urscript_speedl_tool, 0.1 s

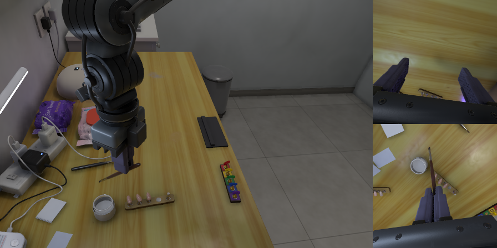R -99 392 346, -2 100 1, 40 0 92, 7. L 70 424 51, -12 99 -2, 16 0 -99, 94. Base. Camera 540, 4 63 78, 100 -7 0

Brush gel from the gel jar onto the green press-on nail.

speedl(in_tool([-0.013, -0.096, -0.021, 0.04, -0.04, 1.13]), a=5) # right
rq_move(255) # right
speedl(in_tool([0.000, 0.000, 0.000, 0.00, 0.00, 0.00]), a=5) # left
rq_move(0) # left
set_base([0.000, 0.000, 0.00])
